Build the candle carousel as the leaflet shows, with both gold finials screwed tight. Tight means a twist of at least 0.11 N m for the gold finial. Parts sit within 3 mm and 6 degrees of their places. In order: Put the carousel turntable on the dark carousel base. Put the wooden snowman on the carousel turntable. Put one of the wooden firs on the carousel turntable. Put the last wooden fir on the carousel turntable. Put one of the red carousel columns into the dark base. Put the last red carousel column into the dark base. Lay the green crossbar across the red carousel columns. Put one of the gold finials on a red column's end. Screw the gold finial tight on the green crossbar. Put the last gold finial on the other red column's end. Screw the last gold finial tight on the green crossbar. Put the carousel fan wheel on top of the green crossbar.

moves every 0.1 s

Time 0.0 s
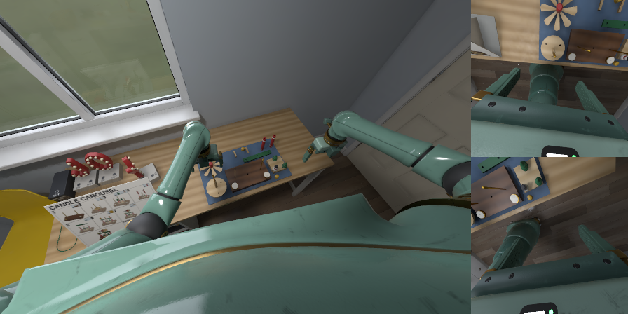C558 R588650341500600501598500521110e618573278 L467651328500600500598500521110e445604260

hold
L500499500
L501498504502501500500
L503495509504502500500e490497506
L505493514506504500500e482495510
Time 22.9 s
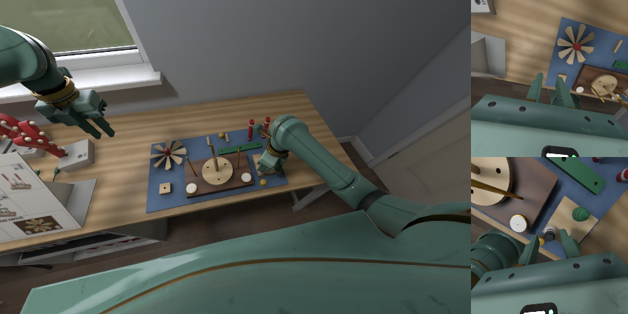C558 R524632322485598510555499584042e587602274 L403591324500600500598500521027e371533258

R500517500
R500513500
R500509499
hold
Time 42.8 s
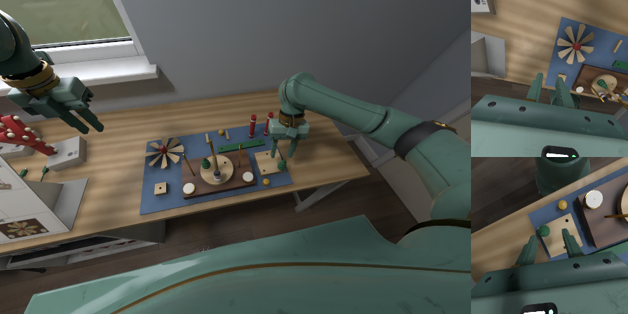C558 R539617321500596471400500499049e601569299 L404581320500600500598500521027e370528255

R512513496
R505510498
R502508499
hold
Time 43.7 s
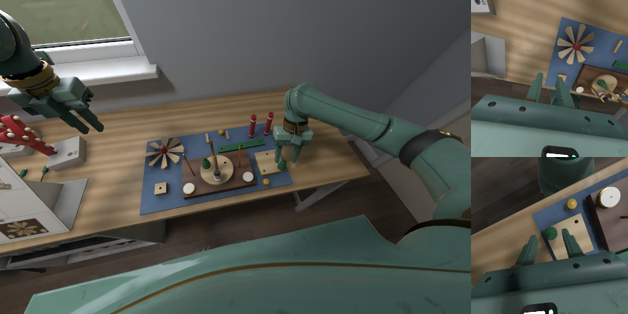C558 R542623321500596470400500499049e602572296 L404581320500600500598500521027e370528255

R499516498500499500500e496513493
R500519498
R500519498
R500515499501500500500
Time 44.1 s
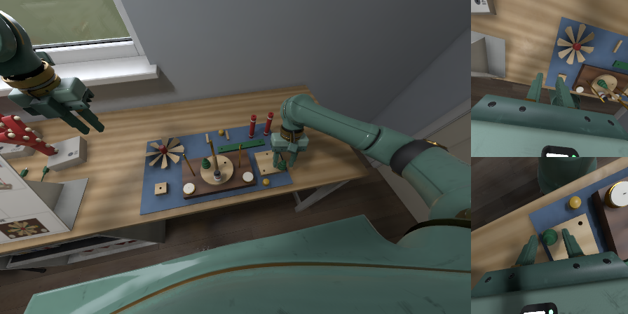C558 R542631320501595470400500498049e601577294 L403581320500600500598500521027e370528255

R500510499
hold
R500501500
hold
hold
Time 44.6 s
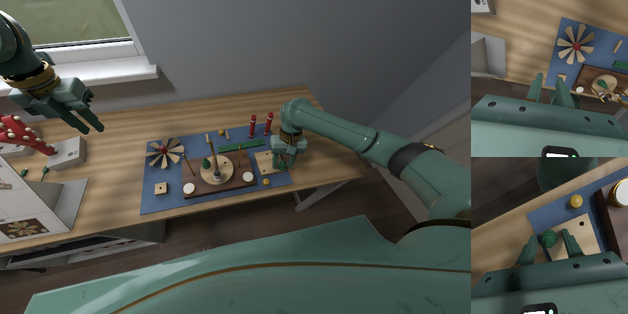C558 R542633320500596471400500498049e600579293 L404581320500600500598500521027e370528255

hold
R500499499500500500460
R500499499500500500460
R500500500500500500466
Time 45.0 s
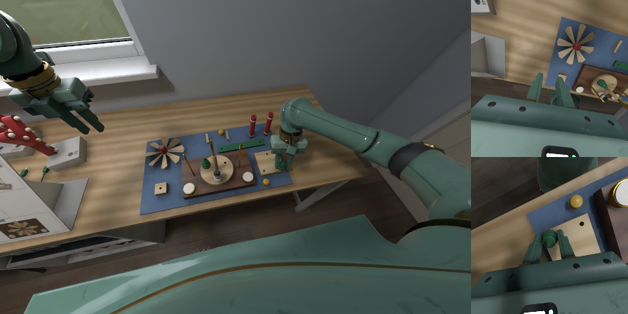C558 R542633320500596471400500498031e600578293 L403581320500600500598500521027e370528255

R500500500
hold
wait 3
R500493500
R498486500
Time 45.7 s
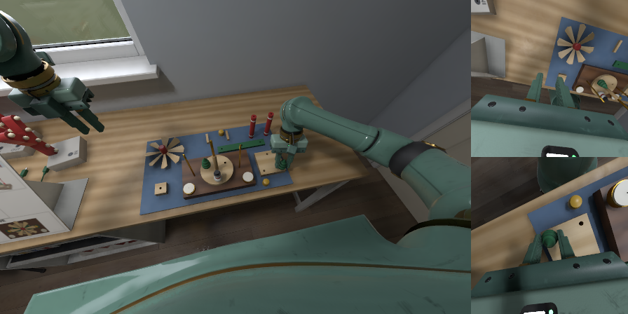C558 R542632320500596471400500498030e600578293 L404581320500600500598500521027e370528255

R492483501
R483483502
R471480507
R461479513
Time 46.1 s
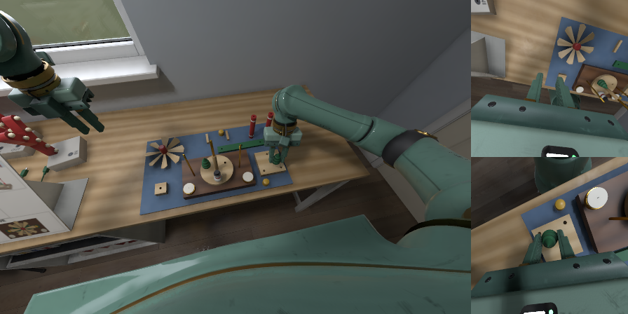C558 R532623322500596471400500498030e596575299 L403581320500600500598500521027e370528255

R453480516
R450484516
R449488513
R448493508e453500514
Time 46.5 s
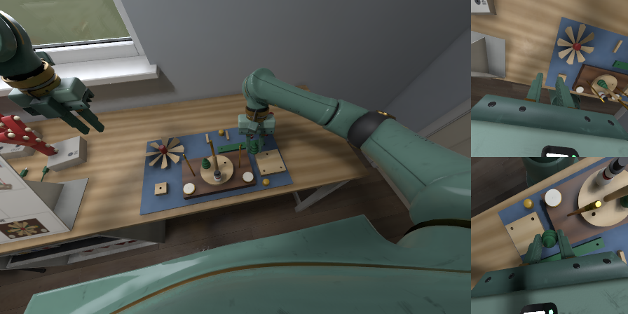C558 R511617329501595470400500498030e577571310 L404581320500600500598500521027e370528255

R449497499e456504508
R452500491
R460502486501501501500
R468504483
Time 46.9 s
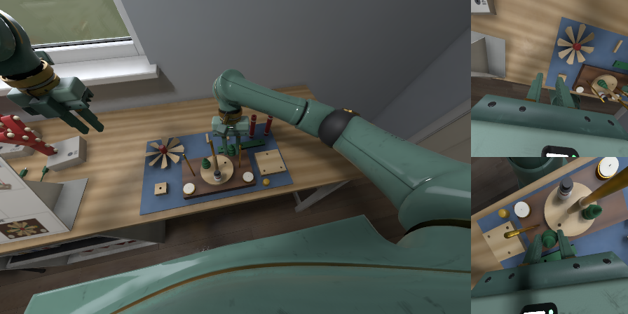C558 R494617326501596471400500499030e560572313 L404581320500600500598500521027e371528255

R479505485
R488505490
R495507495
R499508497
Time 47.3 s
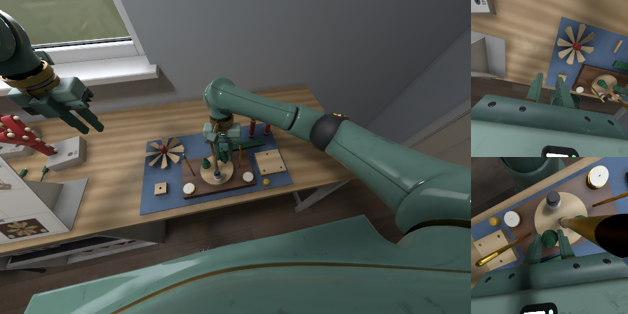C558 R488620321500596471400500499030e556574312 L404581320500600500598500521027e370528255

hold
hold
hold
R500500500
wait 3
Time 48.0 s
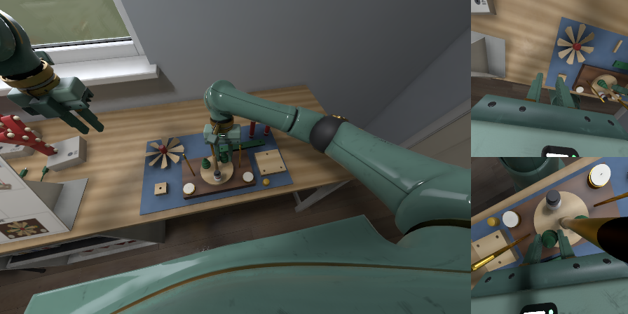C558 R488621321500596471400499499030e556575311 L404581320500600500598500521027e370528255

R501502500
R501505501
R501506501
R500505500
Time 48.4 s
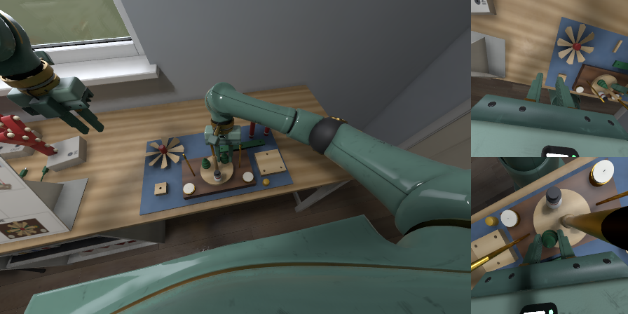C558 R488623321500596471400500499030e555576310 L404581320500600500598500521027e370528255

R500504499
R500504499
R501504500
R501504500
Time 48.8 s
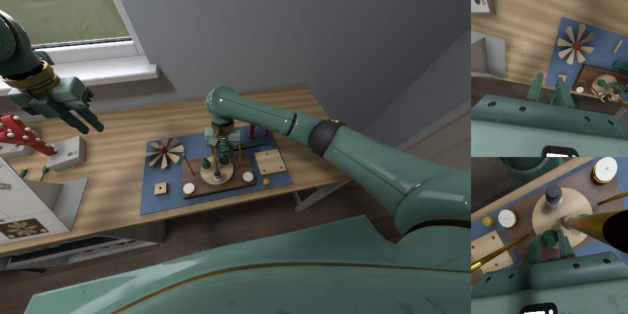C558 R488625321500596471400499499030e555577310 L404581320500600500598500521027e370528255

hold
hold
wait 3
R500500500500500500510
R500500500500500500509
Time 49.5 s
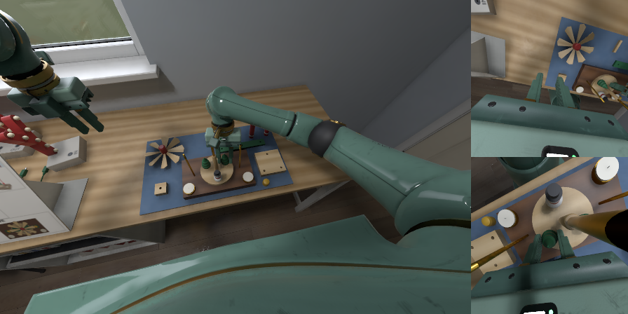C558 R488625321500596471400499499035e555578309 L404581320500600500598500521027e370528255

hold
hold
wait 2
R500493501
R500486503
